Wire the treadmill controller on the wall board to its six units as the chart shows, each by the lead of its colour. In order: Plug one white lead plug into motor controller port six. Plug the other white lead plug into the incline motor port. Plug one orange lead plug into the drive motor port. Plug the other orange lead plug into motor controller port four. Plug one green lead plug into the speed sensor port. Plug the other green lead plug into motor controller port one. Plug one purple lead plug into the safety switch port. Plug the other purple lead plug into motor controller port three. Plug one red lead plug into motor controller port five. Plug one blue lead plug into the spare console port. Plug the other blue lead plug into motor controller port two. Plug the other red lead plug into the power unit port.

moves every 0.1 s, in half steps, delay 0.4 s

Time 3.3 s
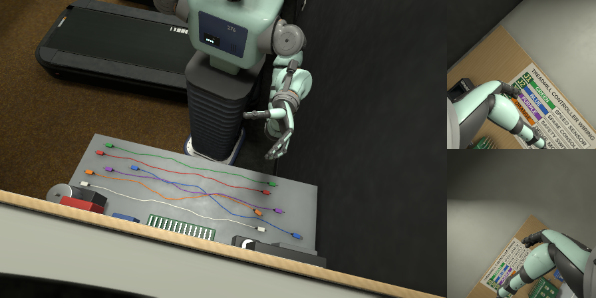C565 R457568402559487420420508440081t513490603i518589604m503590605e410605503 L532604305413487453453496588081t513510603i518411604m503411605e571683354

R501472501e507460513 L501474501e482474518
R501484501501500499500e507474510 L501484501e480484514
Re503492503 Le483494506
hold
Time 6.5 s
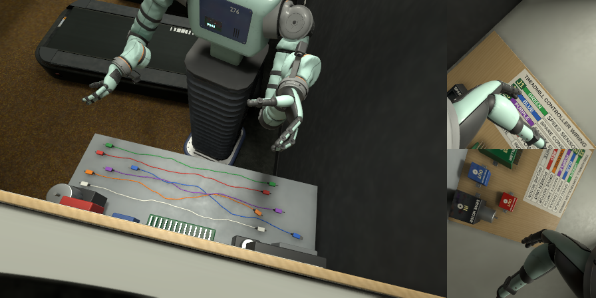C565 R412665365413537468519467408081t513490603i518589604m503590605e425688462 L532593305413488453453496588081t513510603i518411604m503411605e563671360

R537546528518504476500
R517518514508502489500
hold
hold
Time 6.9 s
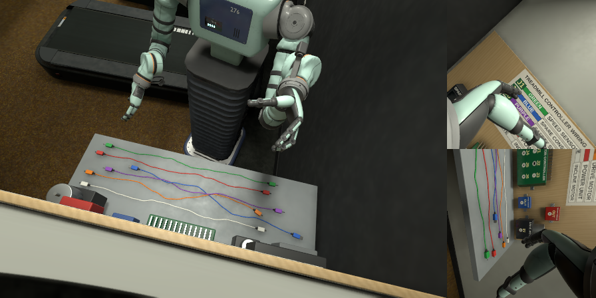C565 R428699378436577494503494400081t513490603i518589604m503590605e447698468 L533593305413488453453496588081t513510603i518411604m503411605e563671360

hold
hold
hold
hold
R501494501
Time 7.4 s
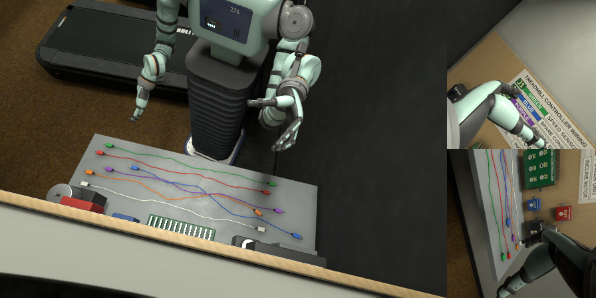C565 R432703380443582499501500400081t513490603i518589604m503590605e453699468 L532593305413488453453496588081t513510603i518411604m503411605e563671360

hold
R500496503
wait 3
L499504501500500494500
L496524499498498482500e504512510
L494552494497496466500e507524521
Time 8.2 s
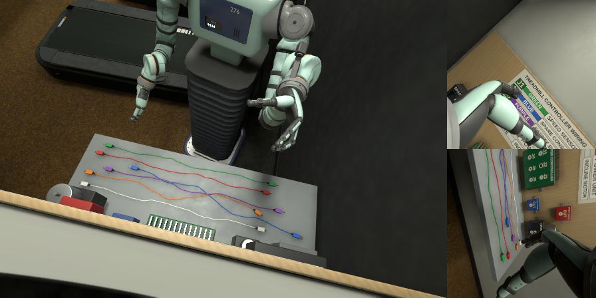C565 R432703380443582499501500400081t513490603i518589604m503590605e453699468 L532593305413488453453496588081t513510603i518411604m503411605e563671360

L490580493496494448500e514536531
L489606494495494431500e520544540
L492630497497498418500e526550551
L497650503497504407500e529552562
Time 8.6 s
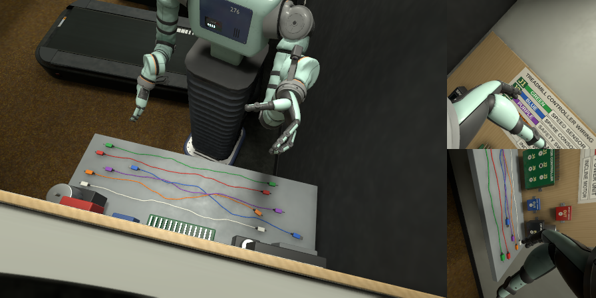C565 R432703380442582499501500400081t513490603i518589604m503590605e453699468 L532598304412496452452502588081t513510603i518411604m503411605e563672361

L506664514497510395500e530552572
L513672527499518390500e531550579
L520668540502524390500e530544583
L529660551504530391500e530538586
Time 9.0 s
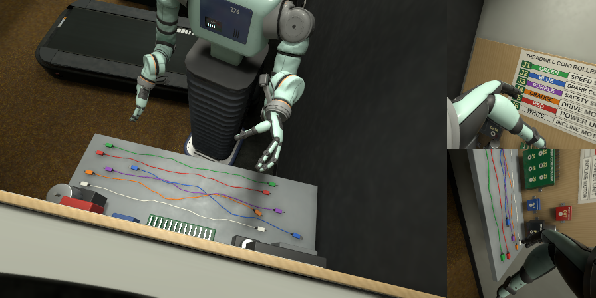C565 R432703380443582499501500400081t513490603i518589604m503590605e453699468 L530626302425541449459531586081t513510603i518411604m503411605e568682370

L534648559507536397500e527530586
L536630563508540407500e524524583
L534608562510540419500e519516575
L531588556510536431500e514510565
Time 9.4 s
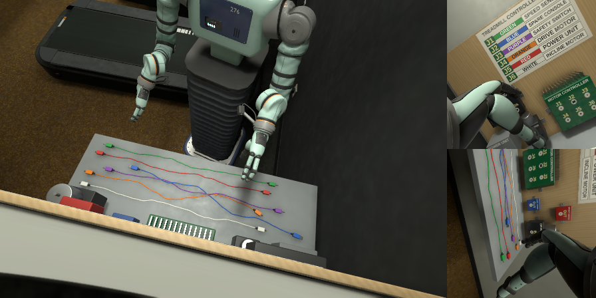C565 R432703380442582499501500400081t513490603i518589604m503590605e453699468 L535666309474585455508549587081t513510603i518411604m503411605e575693388

L524566549510532445500e510506552
L517546537508524460500e507502538
L511526523506514477500e503500523
L504510510504506490500e499500510
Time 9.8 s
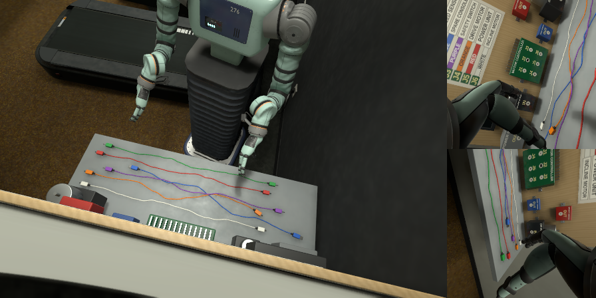C565 R432703380442582499501500400081t513490603i518589604m503590605e453699468 L544694323523588459559521578081t513510603i518411604m503411605e582699407

L500500503e497502500
L500496500500500500500e499500499
hold
hold
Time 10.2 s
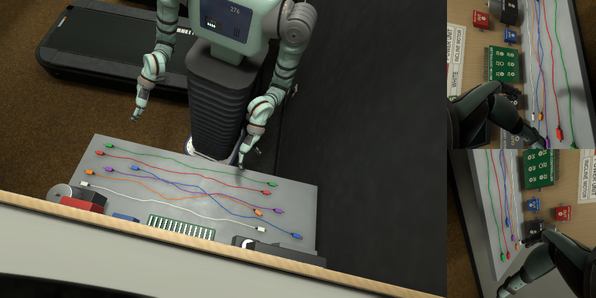C565 R432703380442582499501500400081t513490603i518589604m503590605e453699468 L549703329539582458574500568081t513510603i518411604m503411605e585700416

hold
Li501500500
Lm501500500
Li502500500m502500500
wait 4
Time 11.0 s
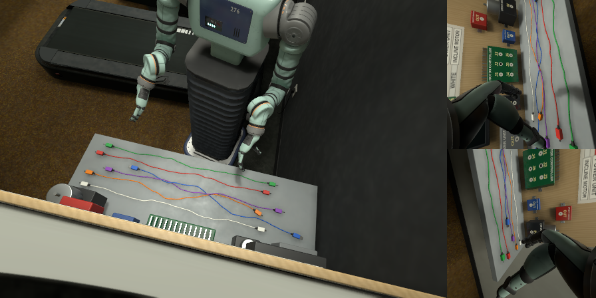C565 R432703380442582499501500400081t513490603i518589604m503590605e453699468 L548703329539582458574500568081t513510603i519411604m505411605e584700416

hold
hold
Ri501500500
Ri502500500m501500500
Rm502500500
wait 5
B505499504
B517498512
B531496521
B543495529
B552495535
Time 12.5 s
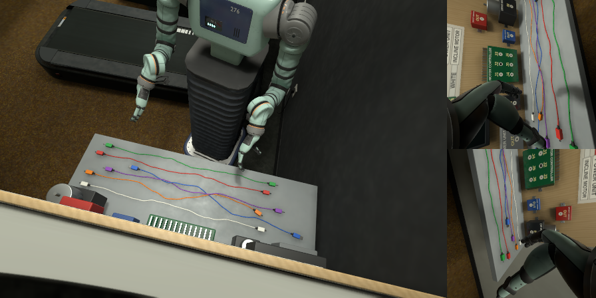C565 R432703380442582499501500400081t513490603i520589604m505590605e453699468 L548703329539582458574500568081t513510603i520411604m505411605e584700416

B556494537
B554494536
B548495533
B537496526
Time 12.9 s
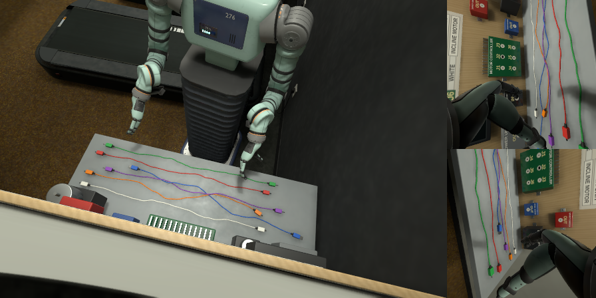C565 R430702361443582495509499400081t513490603i520589604m505590605e445699452 L550703319542582460568500573081t513510603i520411604m505411605e579700408

B524497517
B511499507
hold
hold
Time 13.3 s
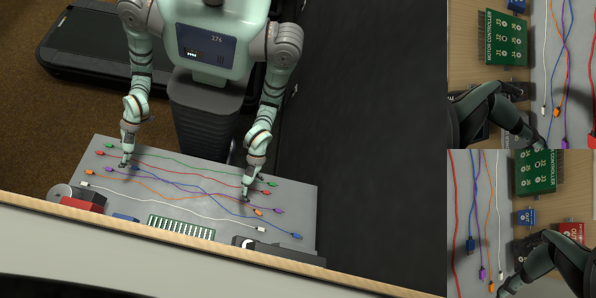C565 R428703329444582489519500402081t513490603i520589604m505590605e434699424 L551704300546582466560499580081t513510603i520411604m505411605e572700395

hold
hold
hold
hold
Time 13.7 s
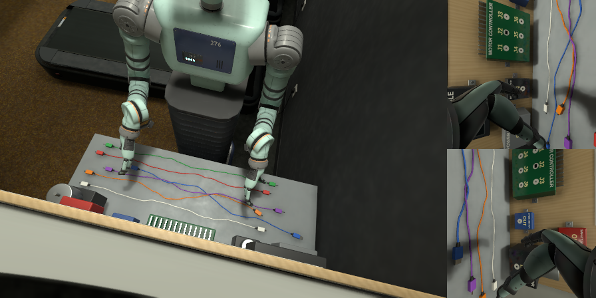C565 R429703325444582488521500402081t513490603i520589604m505590605e432699416 L553703299547582466559500581081t513510603i520411604m505411605e571700391

hold
hold
hold
R484498504500504497500t500502501i500494501m500497500e486498500 L506498497501496504500t500498501i500505501m500503500e504500493
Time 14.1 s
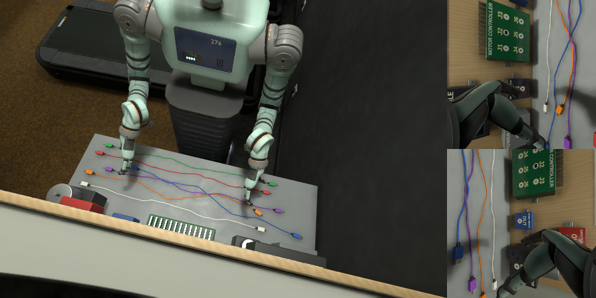C565 R428703325444582488521500402081t513490603i520589604m505590605e432699415 L553703298547582467559500581081t513510603i520411604m505411605e571700391

R466500503501510493500t500508501i500489501m500492500e479496502 L511500489504490507500t500492501i500511501m500508500e508498486
R451502502500516489500t500512501i500486501m500488500 L517504483504486510500t500488501i500514501m500512500e513496479
R439504505499520487500t500512501i500488500m500488500 L521506479506482511500t500488501i500512500m500512500e517496474
R435506506499520487500i500489500m500488500 L523508474504482513500i500511500m500512500e520496469
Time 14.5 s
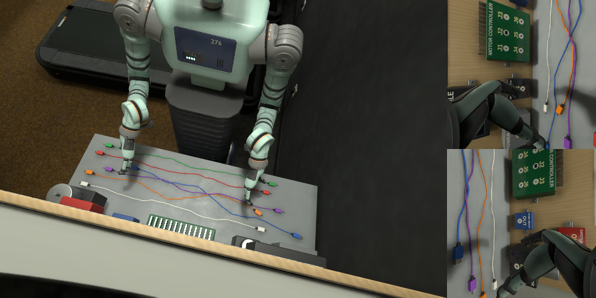C565 R428703325444582488521500402081t513490603i520589604m505590605e432699415 L553703298546582467558500581081t513510603i520411604m505411605e571700391

R435506506500520486500t500506499i500489500m500488500 L522512472506480514500t500494499i500511500m500512500e522494469
R435512506501522487500t500503498i500488500m500488500 L522518466506480514500t500497498i500511500m500512500e522490466
R434518505500522489500t500507499i500489500m500488500 L522524463506480514500t500493499i500511500m500512500e511492469
R439528502500518489500t500510500i500495500m500493500 L518532459504482513500t500490500i500506500m500505500e498496470
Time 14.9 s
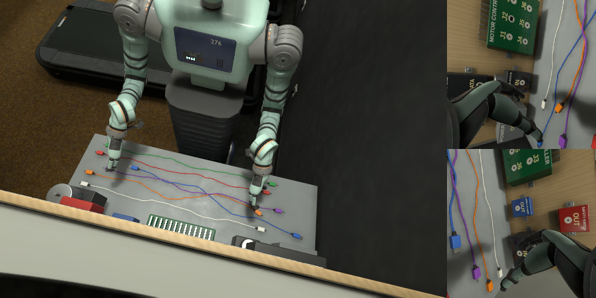C565 R416704326450587494508498400061t513502606i520573605m505577605e428698416 L557705294543587475548501588061t513498606i520426605m505423605e573699386

R445534502500516489500t500511500i500497500m500495500 L513536456504486510500t500489500i500504500m500505500
R452540500499514490500m500499500 L510538459503490508500m500501500
R459544499500514492500t500506499i500495499m500495499 L505540460500492506500t500494499i500505499m500506499
R467546499500512494500t500501500i500499500m500498500 L503540463500494503500t500499500i500501500m500502500
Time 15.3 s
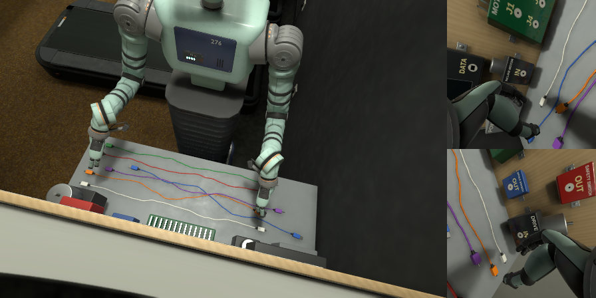C565 R402709327460591502492499400041t513508605i520560606m505563605e425697416 L562711286536592486534501594041t513492605i520439606m505437605e577697378

R473546499499508496500t500502500i500499500m500499500 L500538466501496504500t500498500i500501500
R479540499500504497500t501513498i500495499m500495499 L500532472500496503500t501487498i499505499m500505499
R486528500500504497500t500502500i500501500m500500501 L500522480499498501500t500498500i500499500m501500500
R493514501t500505499i500499499m500497499 L500510492t500499500m500499500
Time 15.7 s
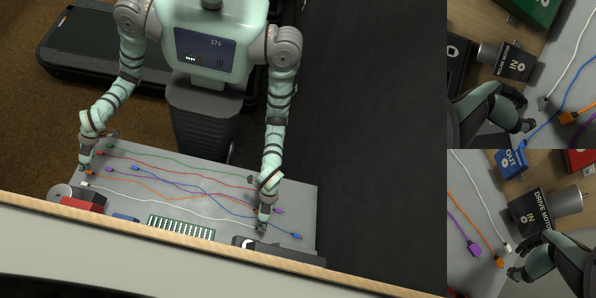C565 R392719327467594506481500402027t513518604i520557605m505559605e422697416 L563720277532594491526500597027t513482604i520443605m505441605e576696372

Rt499496501i500504501m500502501 L500500500499500501500t499504501
Rm500502500
hold
Rm500501500
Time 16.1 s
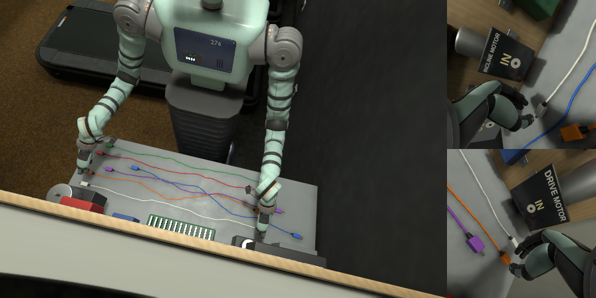C565 R388727326470595508477500403018t513525604i520554605m505556605e421696416 L563727271530595493524500597018t513475604i519446605m505444605e575694366

L500498500
hold
R503496500
hold
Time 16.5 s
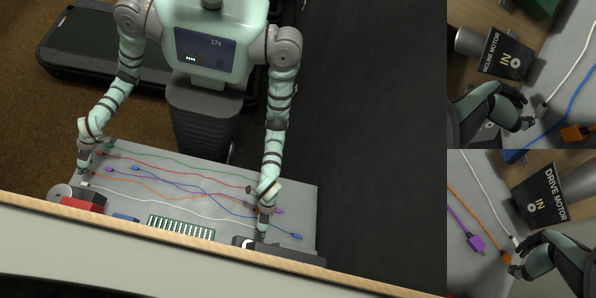C565 R388727326470595507477500403024t513521605i520558606m505558605e420696416 L563727271530595492524500597025t513479605i520442605m505441605e575694366

hold
hold
Rt504501500i501504500m500501500
Rt523511498i501515500m500511503
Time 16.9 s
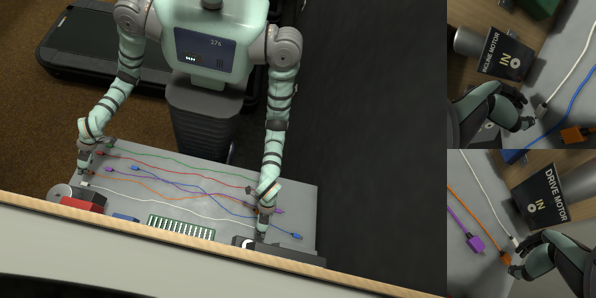C565 R388727326470595507477500403025t513521605i520558606m505558605e421696416 L563728270530595492524500597025t513479605i520442605m505441605e575694366

Rt540529488i502539493m500535502
Rt540544474i502552481m499558489
Rt520552463i501543480m498556480
Rt498544466i500525483m498537479
Ri500511490
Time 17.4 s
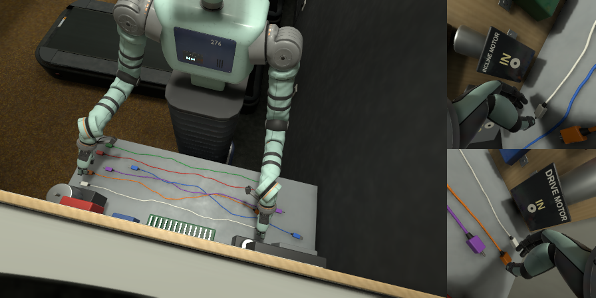C565 R388728326470595507477500403028t525525605i521567606m505564607e421696416 L563728270530595492524500597025t513479605i520442605m505441605e575694366

Rt494511490i500506494m500506494
Rt495505497m500503497
R504504504500506500500t496502499
R510516510497514500500t496502501
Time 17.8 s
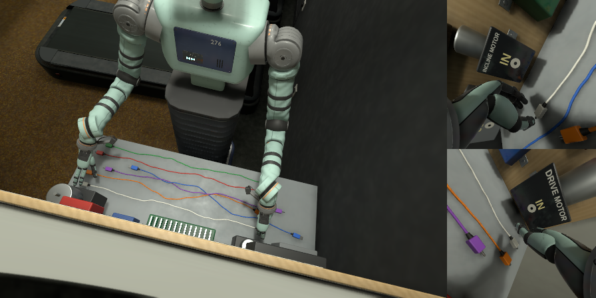C565 R388727326470595507477500403028t555579568i522616586m504624590e421696416 L563728271530595492524500597025t513479605i520442605m505441605e575694366

R516526518497524500500
R523534523497532500500e535508510
R523536517497532500500e518504507
R517534503499526499500e507502493
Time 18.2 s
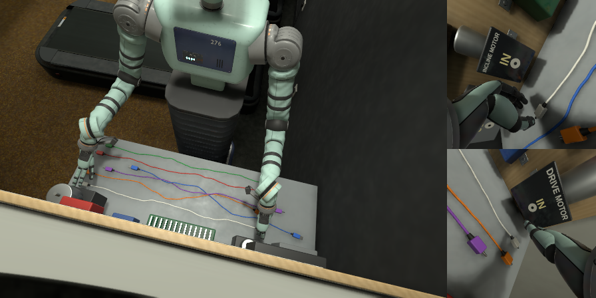C565 R388729326470595508473500404024t548587562i522620582m504628586e422696416 L563728271530595492524500597025t513479605i520442605m505441605e575694366

R507526484499518499500e498500476
R497512469e493496468
R494506472
R497510489
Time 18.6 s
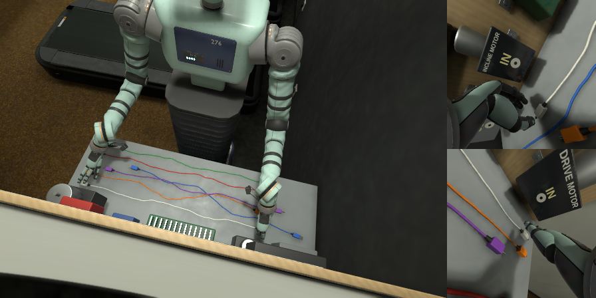C565 R393737330473596512452498412024t546587563i522620582m504628586e428698418 L563728271530595492524500597025t513479605i520442605m505441605e575694366

R500512500
R503510503
R501508510
R504502521
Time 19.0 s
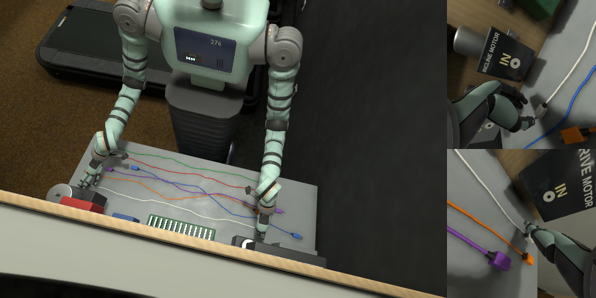C565 R392740325474596514448498415024t546587563i522620582m504628586e427698412 L563728270530595492524500597025t513479605i520442605m505441605e575694366

R506496525
R504488521
R501480513500498500500m500501500
R497468500501494501500
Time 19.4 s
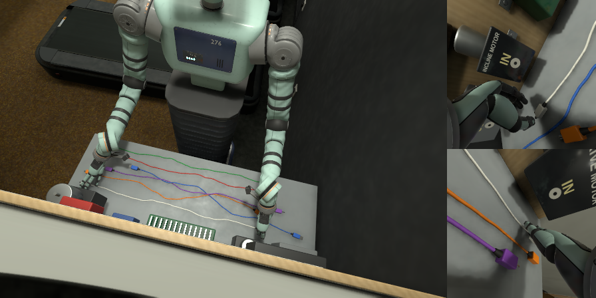C565 R393743326474596513448498415024t546587563i522620582m504628586e427698412 L563728271530595492524500597025t513479605i520442605m505441605e575694366

R491462494501488501500
R487460493501478501500m500500499
R483460494503472500500m500499500
R480462494503470500500
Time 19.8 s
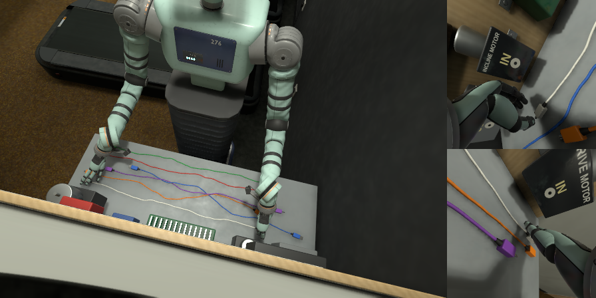C565 R393740329474596513449498414025t546587563i522620582m504629585e428698417 L563728271530595492524500597025t513479605i520442605m505441605e575694366

R483466494501472501500m500499500
R487472496500478500500m500499500e458482506
R493482499500486500500m500499500e470488504
Rm500504495e487496501
